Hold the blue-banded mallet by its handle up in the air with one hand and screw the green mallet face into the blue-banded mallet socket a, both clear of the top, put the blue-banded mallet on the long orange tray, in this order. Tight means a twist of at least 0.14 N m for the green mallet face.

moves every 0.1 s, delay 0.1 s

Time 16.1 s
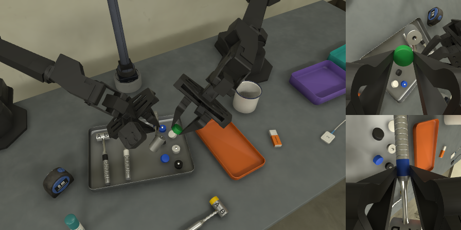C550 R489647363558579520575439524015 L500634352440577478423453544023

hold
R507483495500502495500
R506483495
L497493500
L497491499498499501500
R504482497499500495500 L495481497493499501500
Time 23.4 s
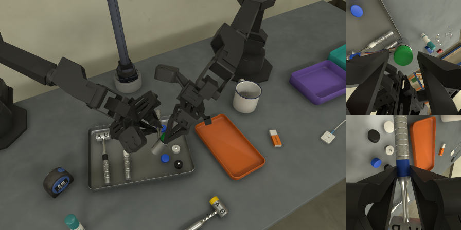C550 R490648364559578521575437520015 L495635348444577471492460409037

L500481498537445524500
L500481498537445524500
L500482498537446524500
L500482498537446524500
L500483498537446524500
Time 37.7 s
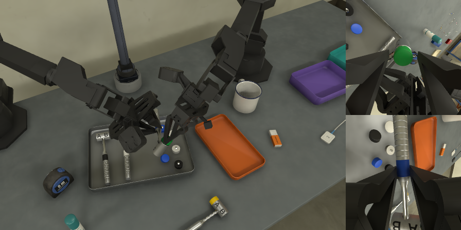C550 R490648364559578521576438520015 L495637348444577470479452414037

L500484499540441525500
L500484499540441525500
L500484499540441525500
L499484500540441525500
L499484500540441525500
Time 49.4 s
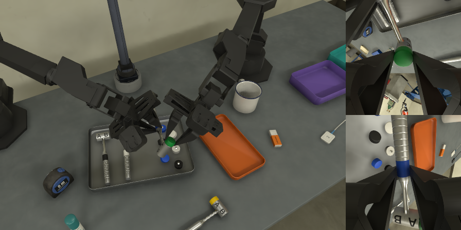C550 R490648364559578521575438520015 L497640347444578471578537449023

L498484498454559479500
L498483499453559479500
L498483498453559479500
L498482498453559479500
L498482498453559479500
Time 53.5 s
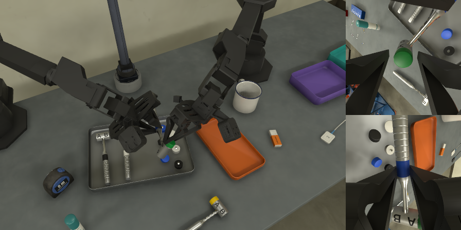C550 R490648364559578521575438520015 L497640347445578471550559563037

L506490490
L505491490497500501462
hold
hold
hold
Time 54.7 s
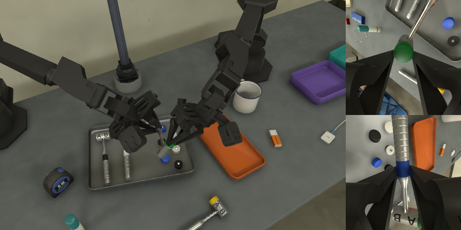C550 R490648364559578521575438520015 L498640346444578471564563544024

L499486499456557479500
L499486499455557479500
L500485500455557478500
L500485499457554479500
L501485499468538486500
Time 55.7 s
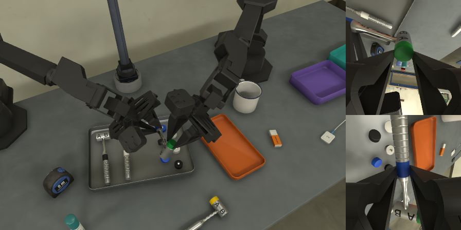C550 R490648364559578521575437520015 L497640346444578471556510418023

L502484498479524492500
L502484498472532488500
L502484498470535487500
L503484497469536486500
L504484497470535487500
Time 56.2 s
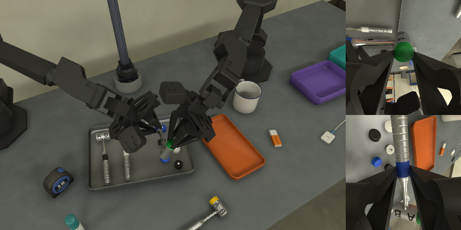C550 R490648363559578521575437520015 L497640346443577472527485405024

L504484497477525490500
L504484497486514495500
hold
hold
L504484496495501501512
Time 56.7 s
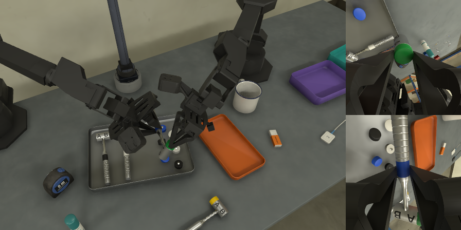C550 R489648363559578521576438520015 L497640347444578472492461408024

hold
hold
hold
L503482499
L511471505497499502500
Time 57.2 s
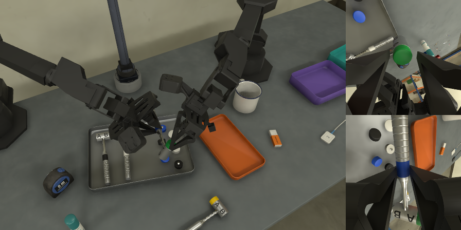C550 R490648363559578521576438520015 L497640346444578471491460409036

R504480500 L520460512500497504500
R506476501499500495500 L526452517508489511500
R508471503500498495500 L527453517518480519500
R510468502501495493500 L524461516525474524500
R510467500504492491500 L520468515529472526500
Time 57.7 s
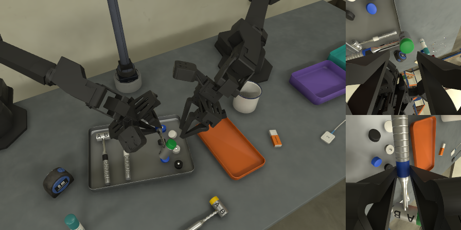C550 R490646363559578522575437520015 L504632351439575475507473404036

R509469499506490489500 L517471515530472527500
R508470497508489488500 L515473515531472527500
R508469496509488486500 L514474514531472527500
R508469498509488484500 L514476514531472527500
R508469500509488483500 L514477514531473527500
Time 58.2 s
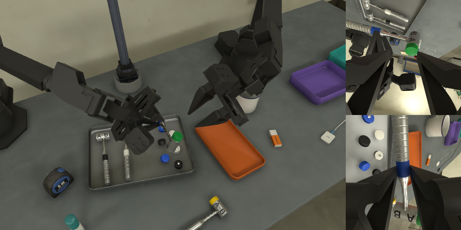C550 R492641365562569539565428525015 L510628356424562480545527415036

R508468500508489482500 L514478514532473528500
R507469499507490481500 L515479513532473528500
R507471499506492481500 L516481513532473528500
R506472498506494482500 L516484515532474528500
R505475499505495483500 L514487516531474528500
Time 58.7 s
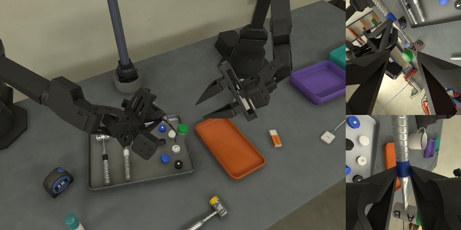C550 R493635366566551555545415525015 L516626361414544475550577460036

R504477499504495485500 L504491515530476528500
R503479499504496486500 L493495511527479526500
R503480499504497488500 L485501504523483521500
R503480498503498488500 L480505499518488516500
R502482498 L483504498511493510500
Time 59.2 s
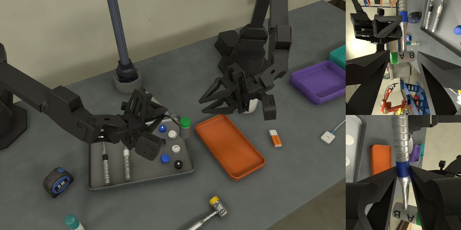C550 R495632367569538562530407523015 L516628365411528463526596509036

L489503498
hold
hold
L490492495499500500500
L482490491498501499500
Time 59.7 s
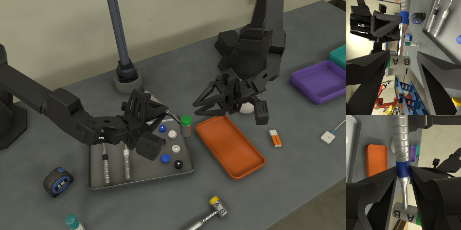C550 R495631367570534563526406522015 L513630364411525461520596517036

L474490487497503497500
L470492486497503496500
L471495487
L473496488
L477495490497501500500
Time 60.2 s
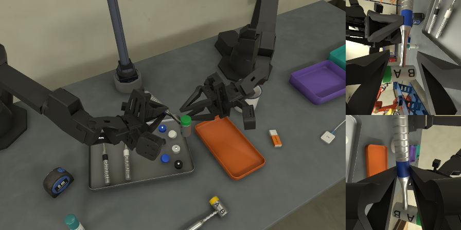C550 R495631367570534563526406522015 L504631361412530463525595517036

L481494491
L487492493497501501500
hold
L495489496
hold
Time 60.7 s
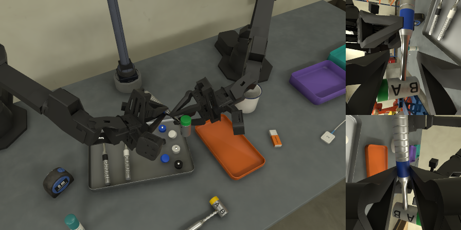C550 R495631367570534563526406522015 L499632359412530464526595516036

L497488497
L500485499496500502500
L503482500
L504481501
L504482501496499502500
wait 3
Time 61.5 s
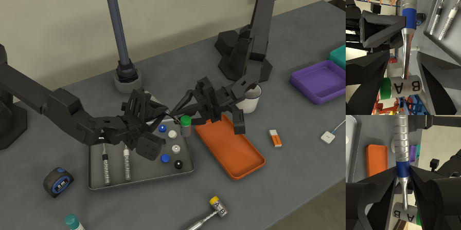C550 R495631367570534563526406522015 L499632359412530464525595516036

L502483500496500501464
hold
hold
hold
L502483499497499502500
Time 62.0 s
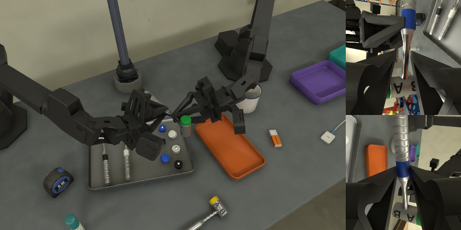C550 R495631367570534563526406522015 L499632359412530464526595516014

hold
hold
hold
R500488498499500497529
hold
hold
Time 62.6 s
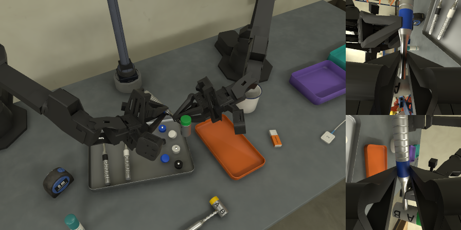C550 R495630367570534563526406522020 L500632359412530464526595515007

hold
hold
hold
R492485493
R477480485497500498500
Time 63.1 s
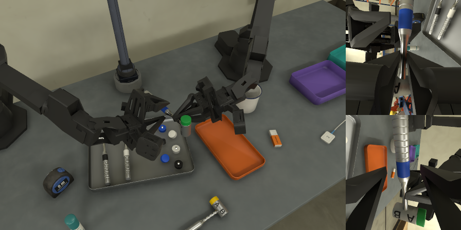C550 R495630367570534563526406522044 L500632359412530464526595515007

R463473478493499502500 L504477501492501498500
R454460473487499508500 L511469504485505492500
R454456477482500514500 L518465508476511483500
R458460487477501520500 L525466511469516475500
R462465495472504521500 L527472512465520469500
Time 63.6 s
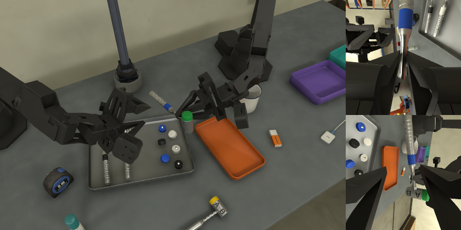C550 R481626359563550560539413531044 L502631361413537467538592503007

R464471498469507521500 L526480514465523466500
R466473502468511518500 L523485515465526466500
R468472504467515514500 L520487515466528466500
R469472504467518509500 L518488514466530467500
R470473505469519505500 L516489513467532468500
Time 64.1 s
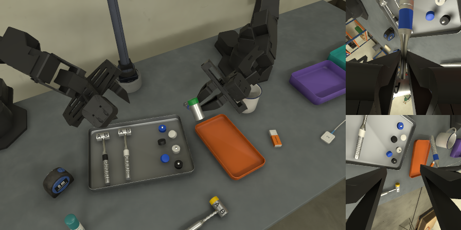C550 R468621358547584526568446550044 L512633367427564475567557452007

R472473505472517501500 L515492514468534469500
R475474505476515498500 L518498515470535470500
R480477504482511497500 L519501514471536471500
R487481503 L519503513473536471500
L517504512474537472500
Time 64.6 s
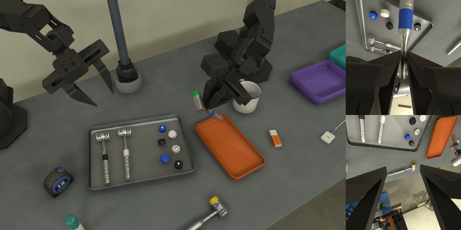C550 R458615360544589488581466547044 L520638373448583478545504411007

R497488501497501497500 L515503509474538473500
L514503508475540473500
R499488502 L514504506476540474500
L513506506477541474500
L512509505478541475500
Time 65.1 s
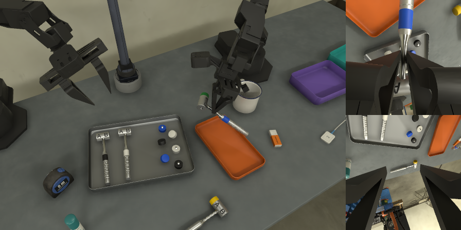C550 R457615359544589485582467547044 L527645377470592474486469406007

L511511505479542475500
L510513504480542476500
L509522504482539478500
L508535503487533482500
L508545502491522487500
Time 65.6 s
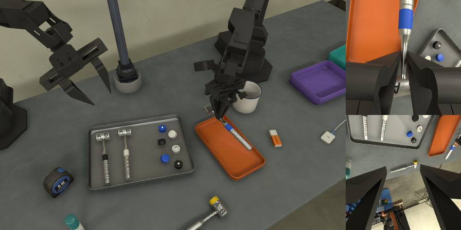C550 R457615359544589485582467547044 L532656380485593466428466439007

L507551499
L505548498497504497500
L503538497
L502527496
L501517496
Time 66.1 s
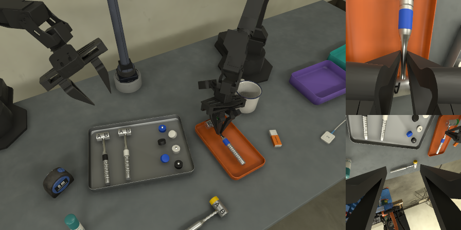C550 R457615360544589485582467547044 L534676380488592464417471452007

L500508496
L500502496
hold
hold
hold
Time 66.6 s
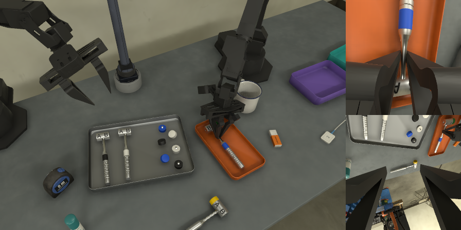C550 R457615360544589485582467547044 L534678380488592463417470452007

L500494495498499501500
L498490493498500501516
L498490493497500501500
hold
L498489492
L497487492
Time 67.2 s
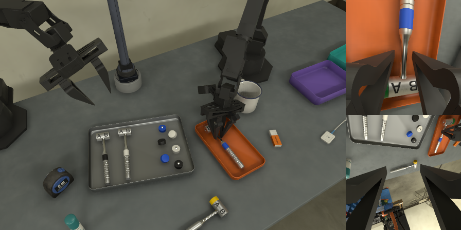C550 R457615360544589485582467547044 L534678380488592463417471452023

L496474493496500502500
L495459494495500503500
L496441499494501503500
L498431505
L501427513
L503428519
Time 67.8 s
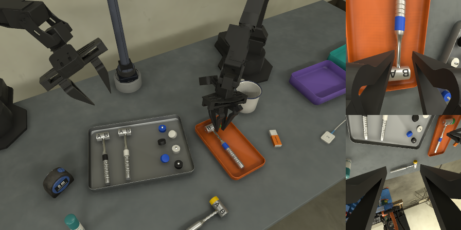C550 R457615360544589485582467547044 L535667381488592462417469453023

L506439525498501501500
L508452528499502501500
L506468521
L502480512499501501500
L500490506
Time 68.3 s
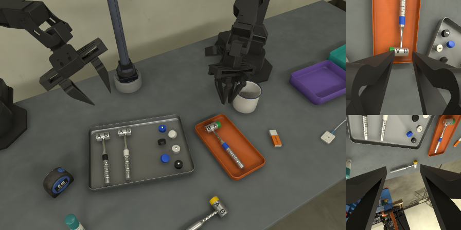C550 R457615360544589485582467547044 L538648390487592462417469453023

hold
hold
hold
R499488502 L498493500
hold
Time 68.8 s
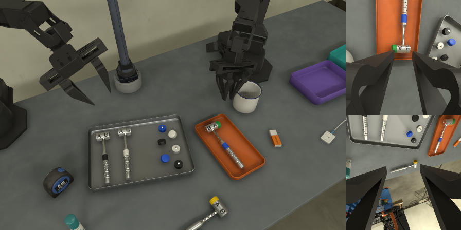C550 R457615360544589485582467547044 L539647392487592463417470453023

hold
hold
hold
hold
hold
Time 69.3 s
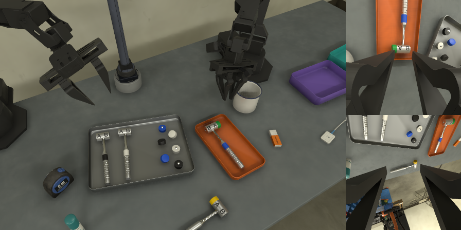C550 R457615360544589485582467547044 L539647392487592463417470453023

done
